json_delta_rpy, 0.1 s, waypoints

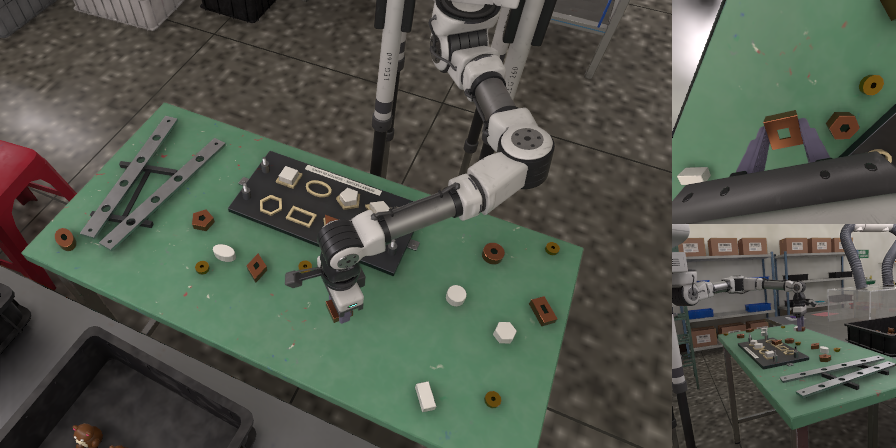R 793 -165 62, 0 0 -100, -84 -54 0, 41. Base. Camera 1272 -89 1023, -57 -10 -81, -18 98 0

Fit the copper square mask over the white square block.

{"arm": {"position": {"x": -131.8, "y": -71.4, "z": 37.8}, "rotation": {"roll": -0.1, "pitch": 0.0, "yaw": -19.0}, "grip": 0.28}, "base": {"forward": -0.5, "left": 0.4, "turn_left": 0.0}}
